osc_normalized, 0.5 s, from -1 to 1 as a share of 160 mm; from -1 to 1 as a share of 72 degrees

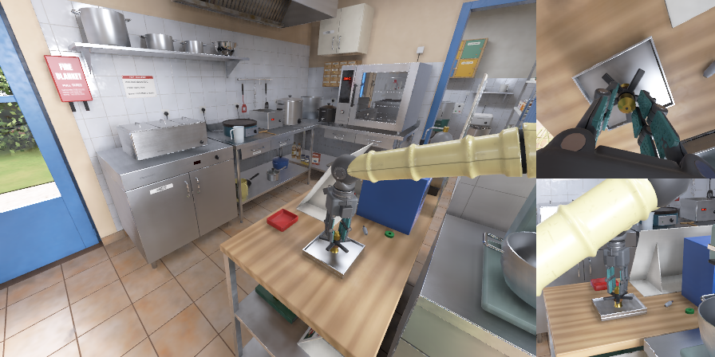R 741 -95 87, 1 0 -100, 26 -97 0, 34. Base. Camera 141 17 552, 89 18 -42, 19 -98 0

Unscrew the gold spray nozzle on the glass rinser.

[-0.004, -0.012, 0.005, 0.000, -0.001, -0.499, 0.40, 0.000, 0.000, 0.000]
